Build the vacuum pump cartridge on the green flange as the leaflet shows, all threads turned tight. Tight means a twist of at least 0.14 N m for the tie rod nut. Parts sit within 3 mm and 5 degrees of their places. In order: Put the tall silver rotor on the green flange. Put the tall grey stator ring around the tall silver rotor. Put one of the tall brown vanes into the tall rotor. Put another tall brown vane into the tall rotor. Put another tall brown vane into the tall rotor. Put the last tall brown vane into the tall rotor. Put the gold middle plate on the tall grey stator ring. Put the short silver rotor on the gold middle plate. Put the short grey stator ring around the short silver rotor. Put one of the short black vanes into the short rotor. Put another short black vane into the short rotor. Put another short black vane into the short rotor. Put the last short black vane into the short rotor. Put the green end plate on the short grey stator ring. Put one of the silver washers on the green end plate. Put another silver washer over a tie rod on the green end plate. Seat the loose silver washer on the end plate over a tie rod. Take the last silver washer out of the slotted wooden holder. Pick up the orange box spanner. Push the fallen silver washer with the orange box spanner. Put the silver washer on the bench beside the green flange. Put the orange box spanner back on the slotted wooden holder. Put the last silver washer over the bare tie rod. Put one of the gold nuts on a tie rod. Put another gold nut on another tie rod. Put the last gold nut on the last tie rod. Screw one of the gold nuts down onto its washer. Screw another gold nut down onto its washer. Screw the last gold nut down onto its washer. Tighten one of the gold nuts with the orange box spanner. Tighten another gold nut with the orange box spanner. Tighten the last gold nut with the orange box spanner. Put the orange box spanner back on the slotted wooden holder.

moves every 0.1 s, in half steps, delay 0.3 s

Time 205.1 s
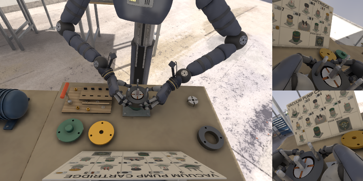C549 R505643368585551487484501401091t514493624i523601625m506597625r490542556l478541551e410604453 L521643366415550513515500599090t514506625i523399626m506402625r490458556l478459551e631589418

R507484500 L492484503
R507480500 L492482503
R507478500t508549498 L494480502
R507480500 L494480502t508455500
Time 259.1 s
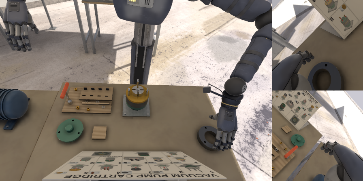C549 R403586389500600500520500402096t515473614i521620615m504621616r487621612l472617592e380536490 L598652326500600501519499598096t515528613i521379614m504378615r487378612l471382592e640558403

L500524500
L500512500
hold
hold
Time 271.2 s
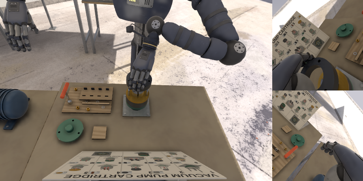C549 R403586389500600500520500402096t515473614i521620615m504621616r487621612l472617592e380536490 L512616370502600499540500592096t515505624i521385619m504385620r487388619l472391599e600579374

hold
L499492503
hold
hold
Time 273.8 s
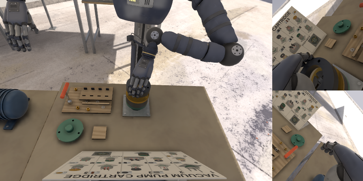C549 R403586389500600500520500402096t515473614i521620615m504621616r487621612l472617592e380536490 L512625370501600500541500591096t515505624i521386618m504385620r487388619l472391599e602582378

hold
hold
hold
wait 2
L501492502
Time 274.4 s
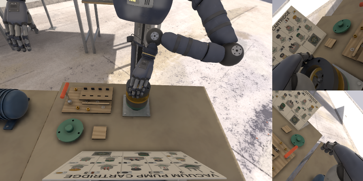C549 R403586389500600500520500402096t515473614i521620615m504621616r487621612l472617592e380536490 L512626370501600500541500591096t515505624i521386618m504385620r487388619l472391599e602583378

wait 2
L501506502
L501520502e503504505
L501524502e503506505
L501518502e503506505
L501512502e502504503
L501506502e501502502
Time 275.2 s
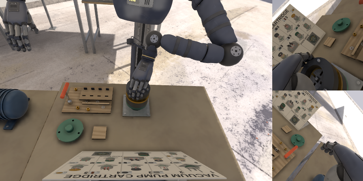C549 R403586389500600500520500402096t515473614i521620615m504621616r487621612l472617592e380536490 L512630370501600500541500591096t515505624i521386618m504385620r487388619l472391599e603584379

L501500502e501502502
L501496502e502498499
Lt499462500r500509502e502498499
hold
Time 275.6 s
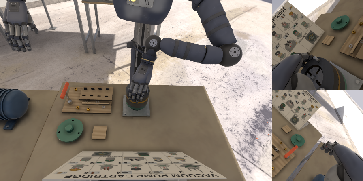C549 R403586389500600500520500402096t515473614i521620615m504621616r487621612l472617592e380536490 L512633370501600499541500591096t515505625i521386618m504385620r487388619l472391599e603585380

L501500502t499472502i499510503m501511502r500507502
Lt499491502i500503501m500504501r500502501
L502498503t500501500i500499500m500499500r500499500l500499499
Lt500502499i500498499m500498499r500498499l500498498
L501496502t500503498i500497497m500497497r500497498l500496497
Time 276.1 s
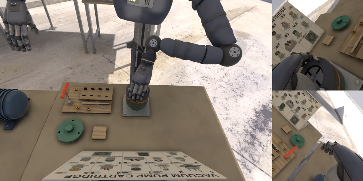C549 R403586389500600500520500402096t515473614i521620615m504621616r487621612l472617592e380536490 L512633370501600500541500591096t515506624i521385618m504384620r487388619l472391599e603585380

Lt499504498i500496497m500496496r500496497l500496497
L501494502t500513494i500493495m500495496r501492494l500492493
L500486500t502515493i500496498m500498498l500495495
L502474499t501513494i499500501l499495496
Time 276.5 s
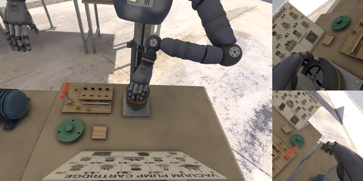C549 R403586389500600500520500402096t515473614i521620615m504621616r487621612l472617592e380536490 L512633370501600499541500591096t515509623i522382615m504381617r487385617l472388597e603585380

L500458500t498507496m500501501e497482485
L500446500t498504498e494478480
L500444500e492480481
L500452500t500501499e493484486
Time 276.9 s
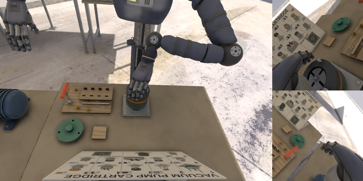C549 R403586389500600500520500402096t515473614i521620615m504621616r487621612l472617592e380536490 L513627370501600499541501591096t516525616i521379614m504379615r488378612l472384593e603583378

L500470500
hold
hold
hold
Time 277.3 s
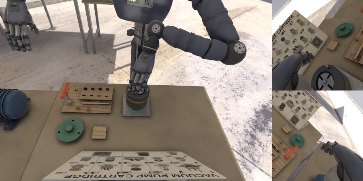C549 R403586389500600500520500402096t515473614i521620615m504621616r487621612l472617592e380536490 L513617370501600499541501591096t515526614i521379615m504379616r488378612l472383593e601579375

hold
hold
L499500498
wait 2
L500500500
hold
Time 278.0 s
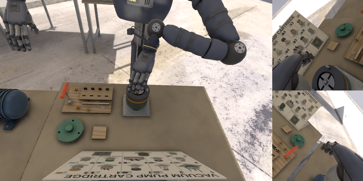C549 R403586389500600500520500402096t515473614i521620615m504621616r487621612l472617592e380536490 L512617370501600499541501591096t515526614i521379615m504379616r488378612l472383593e601579375

hold
R502500496
R508502490502496503500
R515506480502494506500
R523512470503492508500
R532516461503490508500
R540518456502488506500e491526436
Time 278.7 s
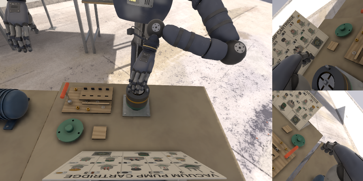C549 R405587386497600501523502403096t515473614i521620615m504621616r487621612l472617592e379537487 L512617370501600499541501591096t515526614i521379615m504379616r488378612l472383593e601579375

R545520455499490503500e492544435 Le500504500
R546522457499494498500e498558441
R548528460e504568439
R542528466497500495500e509566456
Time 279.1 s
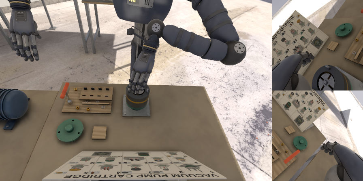C549 R414591377493600502530504405096t515473614i521620615m504621616r487621612l472617592e377543474 L512617370501600499541500591096t515526614i521379615m504379616r488378612l472383593e601580375

R533522473496502493500e511558471
R524518481498504494500e511548478
R517512489499504496500e510536486
R509506496e505522497
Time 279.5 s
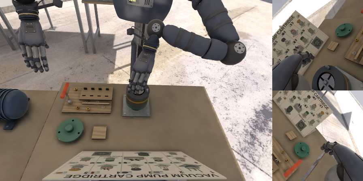C549 R422596370498600500530501404096t515473614i521620615m504621616r487621612l472617592e378557463 L512617370501600499541500591096t515526614i521379615m504379616r488378612l472383593e601579375

R502502499499500498500
R500500500
hold
hold
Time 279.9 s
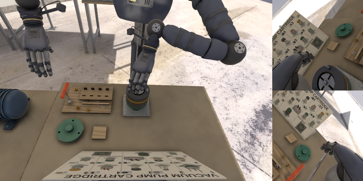C549 R424598369500600500528500404096t515473614i521620615m504621616r487621612l472617592e380562462 L512617370501600499541500591096t515526614i521379615m504379616r488378612l472383593e601579375

hold
Rt500501501i498498502m500491503r500498501
Rt503505504i496493505m500460501r500478505l500491507
Rt500510507i495488508m501433480r501435492l503456513
Rt499512507i496488507m502438459r502426464l506429493
Rt501509505m500466464r502450453l506438463
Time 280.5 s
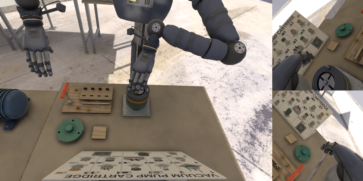C549 R424598369500600500528500404096t515475616i519618617m504606619r487615615l472614595e380562462 L512617370501600499541500591096t515526614i521379615m504379616r488378612l472383593e601579375

Rt500506502m501490479r501483464l503470455
Rm501498492r501497488
Rr501500498l501499494
Rm500499498r501500498l500500498
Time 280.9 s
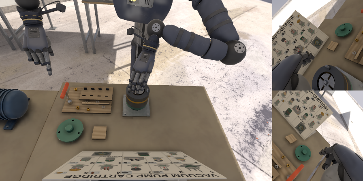C549 R424598369500600500528500404073t516487623i516606624m506545579r489541572l478539570e380562462 L512617370501600499541501591096t515526614i521379615m504379616r488378612l472383593e601579375

Rr500500498l500500498
R504502502t500513502i500487502r500500497 L508496497
R513506505500502500500t500517502i500483502 L524490493500502500500
R520510508498502501500t500515501i500485501 L541482486500504500500
R523512509499502503500t500510500i500489500 L557474481500506500500
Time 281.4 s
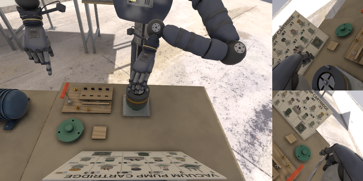C549 R424598369500600500528500404067t515491624i515602625m506543575r490540568l478539560e380562462 L513617370501600499541500591096t515526614i521379615m504379616r488378612l472383593e602579375

R524514510499502503500t500511500i500489500 L569468473500508500500e584442528
R529516511498504501500t500513500i500489500 L577464460500508500500e596428539
R532520512498504501500t500511500i500489500 L585460457501508502500
R533522514498504501500t500509500i500488500 L592458462501508502500
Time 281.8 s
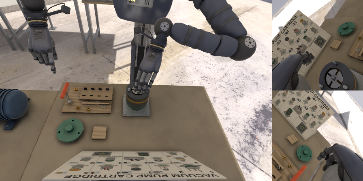C549 R428600370499600500527500404042t515507625i515585626m506543575r490541567l479539560e380564462 L522613366501600499544500590096t515526614i521379615m504379616r488378612l472383593e616570380

R536522517498504504500t500509500i500487500 L598456470500510500500
R541524518498504504500t500510500i500489500 L599456479500510500500
R545528520499504503500t500510500 L599456481500510500500
R545530520498506504500t500503499i500495499r500500499 L597458475502508499500
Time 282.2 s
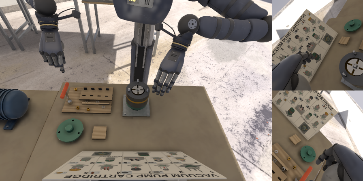C549 R436605374497600498524499403019t515522625i516568626m506543574r490541567l479539560e382568461 L544603357500600499551500586096t515526614i521379615m504379616r488378612l472383593e637553395

R544530518498506504500t501505498i501493498m500500497r500500497l500500498 L591460470502508499500
R546528517497506502500t500502499i500498499m500501500r500500499l501500500 L585462469500508500500
R547530519499504503500t500506499i500496499m500500499r500500499l500500499 L576466473500508500500
R547530519499504503500m500500497r500500497l500500498 L565472478500508500500
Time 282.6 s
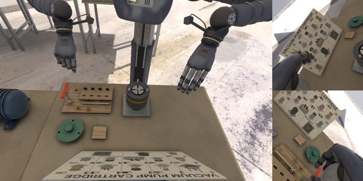C549 R446612378495600497520498402006t515530624i516559625m506543574r490541565l478539559e385576459 L566593352500600500557500582096t515526614i521379615m504379616r488378612l472383593e647540415

R544530518498506504500l500500497 L551478482500506500500
R544534518498506504500t500497501i499505501m500500502r500500502l500500501 L535484488500504500500
R541536518498506504500r500500502 L522490493
R540538516498506504500t500497501m500500502r500500502 L511496498
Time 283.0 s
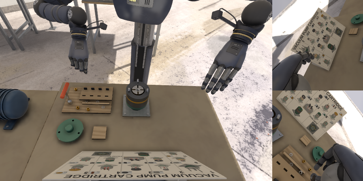C549 R455617381493600496516497401000t515535623i516556624m506544571r490541563l478539557e392586456 L579587347500600500561500579096t515526614i521379615m504379616r488378612l472383593e650534424

R538540517498506504500m500500501r500500502
R533544516498506504500
R528546513498506504500
R527548511498504504500
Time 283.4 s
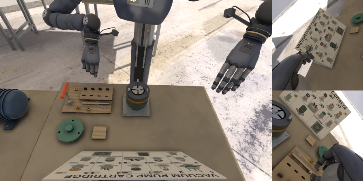C549 R464625385490599494512496401005t515532624i516561625m506544574r490540565l478539559e400596456 L583585346500600500562500578096t515526614i521379615m504379616r488378612l472383593e650534426

R524548510499504503500
R516544506499506503500e519516506
R509540503e513512505
R508540504499504503500e514512510
